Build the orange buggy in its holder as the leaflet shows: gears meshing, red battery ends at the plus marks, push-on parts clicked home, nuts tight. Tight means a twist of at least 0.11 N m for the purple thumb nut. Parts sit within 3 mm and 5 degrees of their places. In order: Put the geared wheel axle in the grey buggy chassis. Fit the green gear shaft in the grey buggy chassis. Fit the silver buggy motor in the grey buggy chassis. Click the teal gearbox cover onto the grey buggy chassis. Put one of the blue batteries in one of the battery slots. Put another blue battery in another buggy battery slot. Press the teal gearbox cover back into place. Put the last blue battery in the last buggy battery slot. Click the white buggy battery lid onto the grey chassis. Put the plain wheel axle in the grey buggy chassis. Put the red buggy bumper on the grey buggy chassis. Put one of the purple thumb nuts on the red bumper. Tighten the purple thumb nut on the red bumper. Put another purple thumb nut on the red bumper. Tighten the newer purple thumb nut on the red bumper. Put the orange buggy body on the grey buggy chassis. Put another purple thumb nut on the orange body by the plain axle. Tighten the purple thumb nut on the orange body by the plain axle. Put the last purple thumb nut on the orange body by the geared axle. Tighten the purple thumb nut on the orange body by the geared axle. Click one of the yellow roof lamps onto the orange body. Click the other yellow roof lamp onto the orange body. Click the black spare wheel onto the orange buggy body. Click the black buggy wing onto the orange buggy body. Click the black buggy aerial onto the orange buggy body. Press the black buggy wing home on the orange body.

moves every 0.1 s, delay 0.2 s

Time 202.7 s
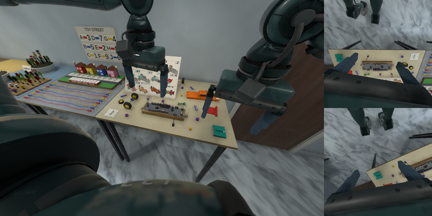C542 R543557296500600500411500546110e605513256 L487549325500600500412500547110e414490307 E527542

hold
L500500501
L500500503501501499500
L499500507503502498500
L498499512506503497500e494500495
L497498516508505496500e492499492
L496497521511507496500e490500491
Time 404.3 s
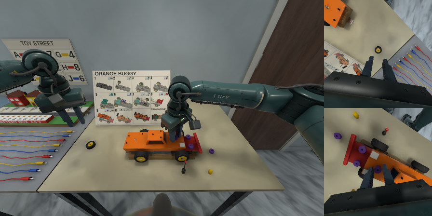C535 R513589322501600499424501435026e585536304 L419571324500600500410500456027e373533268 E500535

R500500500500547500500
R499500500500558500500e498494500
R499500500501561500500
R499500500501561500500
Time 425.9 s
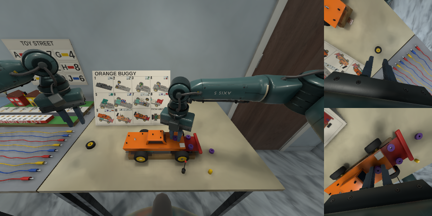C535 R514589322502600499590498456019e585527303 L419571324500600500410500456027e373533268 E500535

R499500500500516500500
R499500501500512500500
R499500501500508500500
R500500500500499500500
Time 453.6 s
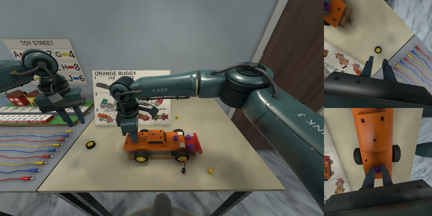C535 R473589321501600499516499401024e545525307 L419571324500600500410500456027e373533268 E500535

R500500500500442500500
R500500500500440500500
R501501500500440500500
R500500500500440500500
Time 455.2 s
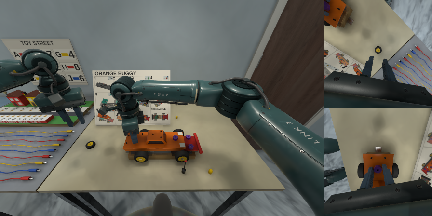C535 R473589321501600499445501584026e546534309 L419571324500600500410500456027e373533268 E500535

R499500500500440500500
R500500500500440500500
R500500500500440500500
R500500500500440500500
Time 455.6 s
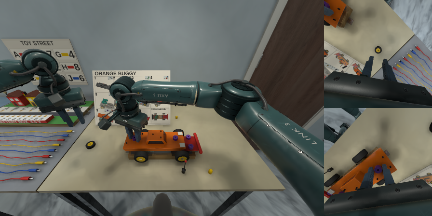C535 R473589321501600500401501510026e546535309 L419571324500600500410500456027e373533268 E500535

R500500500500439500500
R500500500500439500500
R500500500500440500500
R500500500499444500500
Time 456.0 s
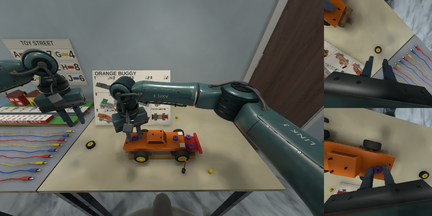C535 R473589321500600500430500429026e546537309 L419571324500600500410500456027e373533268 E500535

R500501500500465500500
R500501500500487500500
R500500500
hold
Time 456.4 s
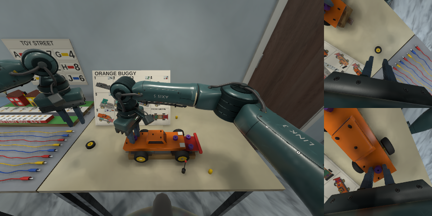C535 R473589321500600500465500406026e546537309 L419571324500600500410500456027e373533268 E500535

R500500500500503500485
R500500500500522500500
R500500500500542500500
R500500500500552500500
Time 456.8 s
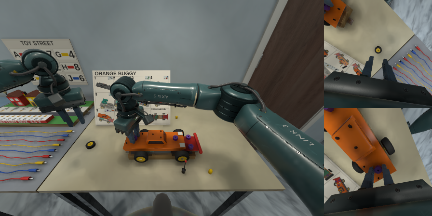C535 R473589321500600499454500411019e546537309 L419571324500600500410500456027e373533268 E500535

R500500500500553499500
R500500500500554499500
R500500500500554500500
R500500500501554500500
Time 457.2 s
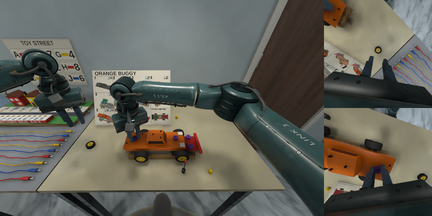C535 R473589321501600499405500469019e546536309 L419571324500600500410500456027e373533268 E500535

R500500500501554500500
R501500501500553500500
R501500501500554500500
R500500500500554500500
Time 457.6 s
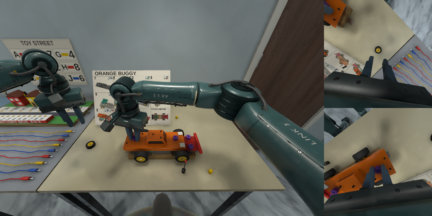C535 R473589321500600499411501546019e546535309 L419571324500600500410500456027e373533268 E500535

R500500500500554500500
R500500500500553500500
R500500499500554499500
R500500499500554499500
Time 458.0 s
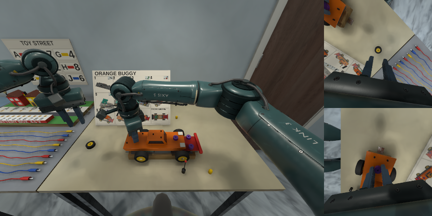C535 R473589321500600499471501596019e546534309 L419571324500600500410500456027e373533268 E500535

R500500500500554500500
R500500500500554500500
R500500500500551500500
R500500500500538500500
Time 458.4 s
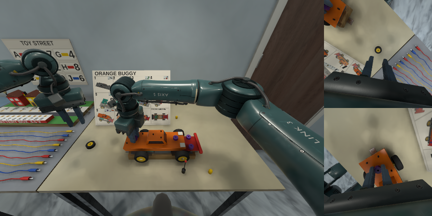C535 R473589321500600499548500588019e546533309 L419571324500600500410500456027e373533268 E500535

R500500500500524500500
R500500500500517499500
R500500500500515499500
R500500500500515500500
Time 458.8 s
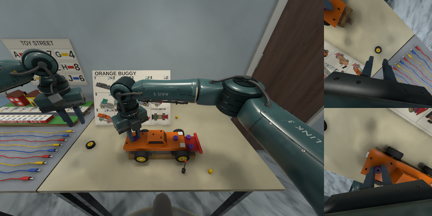C535 R473589321501600499581500559019e546532308 L419571324500600500410500456027e373533268 E500535

R500500500500516500500
R500500500501516500500
R500500500501515500500
R500500500500515500500
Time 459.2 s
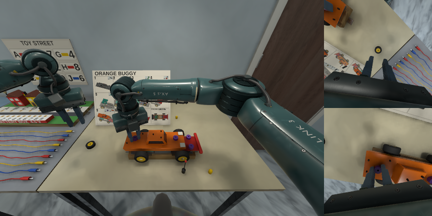C535 R473589321501600500593500536019e546532308 L419571324500600500410500456027e373533268 E500535

R500500500500516500500
R500500500500516500500
R500500500500515500500
R500500500500515500500
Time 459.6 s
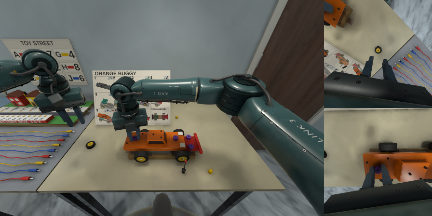C535 R473589321500600499599500516019e546531308 L419571324500600500410500456027e373533268 E500535

R500500500500516500500
R500500500500516500500
R500500500500515500500
R500500500500515500500
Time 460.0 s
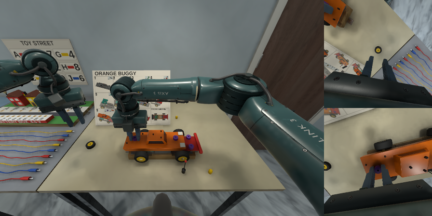C535 R473589321500600499600500490019e546531308 L419571324500600500410500456027e373533268 E500535

R500500500500515500500
R500500500500516500500
R500500500500516500500
R500500500500515500500
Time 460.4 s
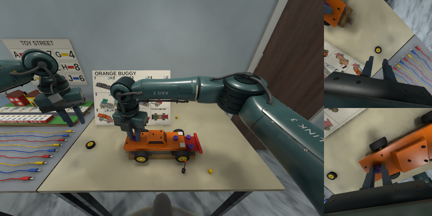C535 R473589321500600499596499471019e546530308 L419571324500600500410500456027e373533268 E500535

R499500500500515500500
R499500500500516500500
R500500500500516500500
R500500500500515500500
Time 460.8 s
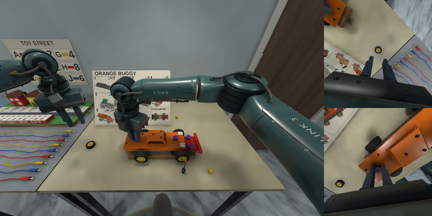C535 R473589321500600499586499449019e546529308 L419571324500600500410500456027e373533268 E500535

R500500500500515499500
R500500500500516499500
R500500500500516500500
R500500500500515500500
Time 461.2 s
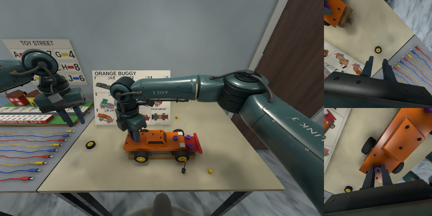C535 R473589321501600499572499431019e546529308 L419571324500600500410500456027e373533268 E500535

R500500500500515500500
R500500500500516500500
R500500500500516500500
R500500500500516500500
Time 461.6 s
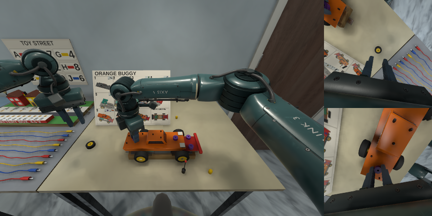C535 R473589321501600499554499416019e546528308 L419571324500600500410500456027e373533268 E500535

R500500500500515500500
R500500500500512500500
R500500500500508500500
R500500500500506500500
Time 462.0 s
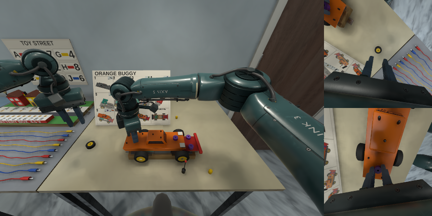C535 R473589321500600499535499406019e546527308 L419571324500600500410500456027e373533268 E500535

R500500500500505500500
R500500500500505500500
R500500500500506500500
R500500500500499500500
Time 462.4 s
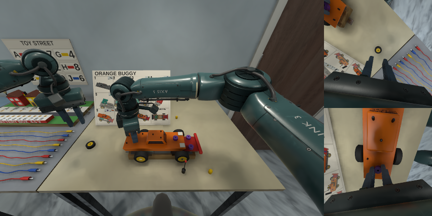C535 R473589321500600499528499404019e545527307 L419571324500600500410500456027e373533268 E500535

R500500500500496500500
hold
hold
hold
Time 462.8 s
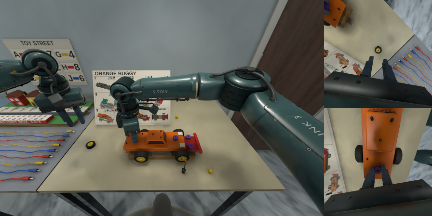C535 R473589321501600499530499405019e545527307 L419571324500600500410500456027e373533268 E500535

R500500500500499500510
R500500500500499500508
hold
R500500500500500500500
hold
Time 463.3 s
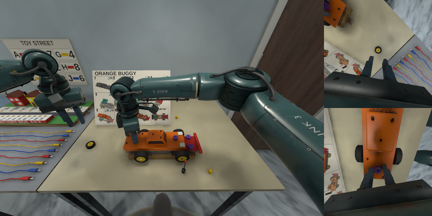C535 R473589321501600499531499405027e545527307 L419571324500600500410500456027e373533268 E500535

hold
R500491500
R503482502
R516477509500502502500
R531479516500504504500
R543483523500505505500
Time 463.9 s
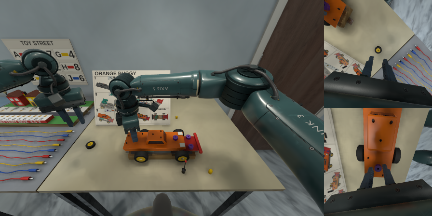C535 R476583323500600499530500404027e549524307 L419571324500600500410500456027e374533268 E500535

R548488526499505506503
R549492530499506507500
R548494533499506506500
R544494538499506506500
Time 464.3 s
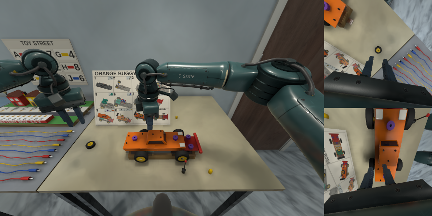C535 R492578332492600499523501403030e570524306 L419571324500600500410500456027e373533268 E500535

R540493542499506506500
R535494546499506506500
R531495549499506506500
R527502550499506506500
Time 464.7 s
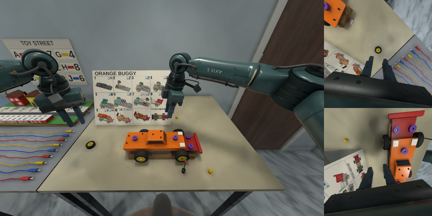C535 R511575349482598499514501401030e580527304 L419571324500600500410500456027e373533268 E500535

R524512549499505506500
R518525539499504505500
R511534527500503503500
R506540516501502501500
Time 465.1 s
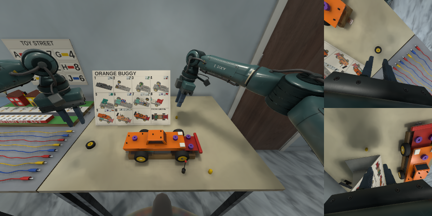C535 R523579371472596498505499400030e575533307 L419571324500600500410500456027e373533268 E500535

R503540509
R501532504
R500522502
R500511501
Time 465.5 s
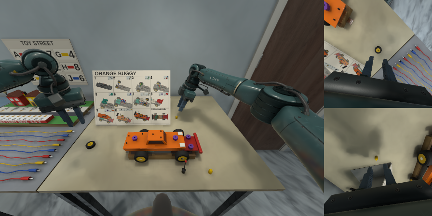C535 R525595375471596499504500400030e573541308 L419571324500600500410500456027e373533268 E500535

R500504500
hold
hold
hold
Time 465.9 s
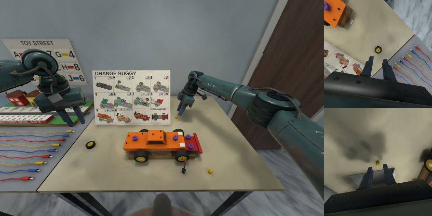C535 R525598376471596499504500400030e573543308 L419571324500600500410500456027e373533268 E500535

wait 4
R499505500499500501500
R497512501
R495517501
R495517500
R496515500
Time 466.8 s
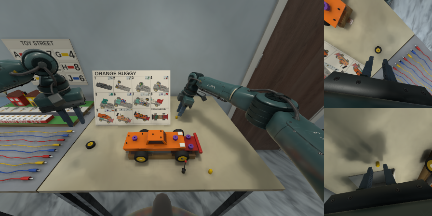C535 R525601376470596498504499400030e571545308 L419571324500600500410500456027e373533268 E500535

R497511500
R498506500
hold
hold
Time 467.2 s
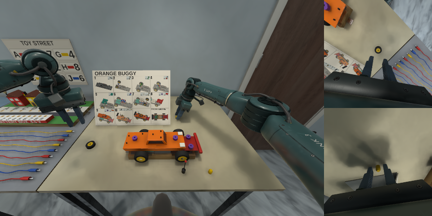C535 R523607376471596498504499400030e569547308 L419571324500600500410500456027e373533268 E500535

R500500500500501500477
hold
hold
hold
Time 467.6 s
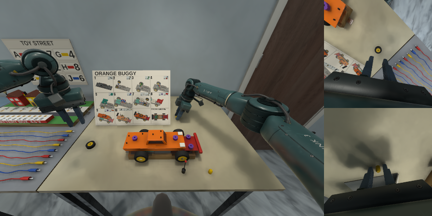C535 R523607376471596499503499400018e570547308 L419571324500600500410500456027e373533268 E500535

hold
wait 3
R500493498
R500485493
R500478479
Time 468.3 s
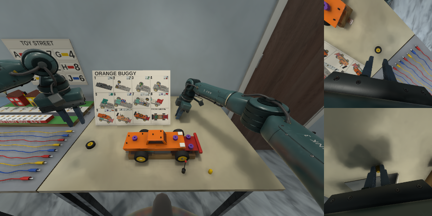C535 R523606375471596499503499400013e570547308 L419571324500600500410500456027e373533268 E500535

R499475464
R499474453
R497475449
R491475448499500500500
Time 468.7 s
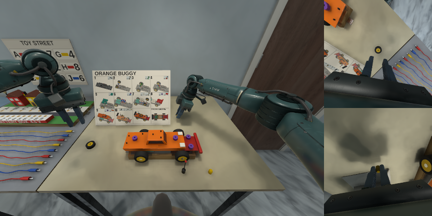C535 R523597365471596500502500400013e585541304 L419571324500600500410500456027e373533268 E500535

R483474450
R475474455499501500500
R468475459e493479501
R463476461e485481505
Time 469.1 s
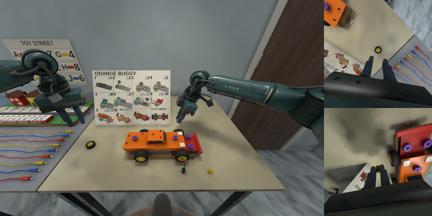C535 R516585341471596500501500400013e594534300 L419571324500600500410500456027e373533268 E500535

R463479465499500499500e480484507
R471488475
R482498485
R492501493500500501500
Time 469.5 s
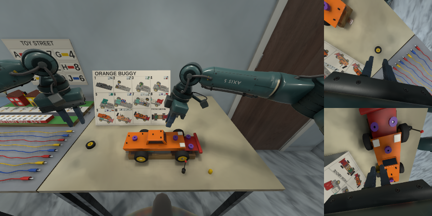C535 R501577327472596499501499400013e587527302 L419571324500600500410500456027e373533268 E500535

hold
R500500500
hold
R500501501
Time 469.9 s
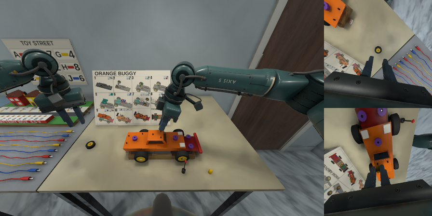C535 R499577325471596499501499400013e586527302 L419571324500600500410500456027e373533268 E500535

R500503501
R499506500
R499509500
R499510500
R500510500
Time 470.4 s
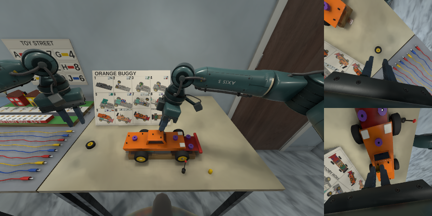C535 R499579326471596499501500400013e586528303 L419571324500600500410500456027e373533268 E500535

R500510500
R500509500
R500510500
hold
